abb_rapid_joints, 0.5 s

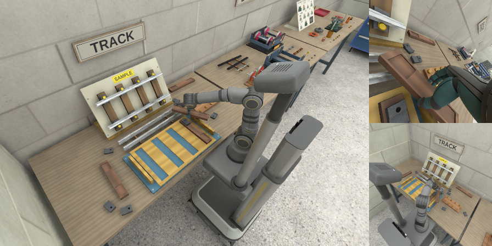R joints -21 0 6 116 -41 69 106, 414 65 80, 1 0 -100, 48 -88 1, 36, tips 13 13 105, 18 62 105, 4 62 106. Torso joints 419. Base. Camera -190 747 969, 46 -49 -74, -69 -72 4
MoveAbsJ [-21.0,-0.2,6.5,116.1,-40.6,68.6,105.7], vmax, fine, tool0;
g_MoveTo 36.2;
Set_thumb [13.2,13.2,104.8];
Set_index [17.6,61.9,105.4];
Set_middle [3.5,62.2,105.7];
Set_torso [419.2];
Set_base [0.0,0.0,0.0];

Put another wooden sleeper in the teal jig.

MoveAbsJ [-33.7,12.7,16.7,102.0,-29.6,92.9,138.8], vmax, fine, tool0;
g_MoveTo 21.7;
Set_thumb [15.7,42.2,96.7];
Set_index [16.8,43.2,100.5];
Set_middle [3.8,50.8,102.5];
Set_base [0.0,-0.2,0.0];
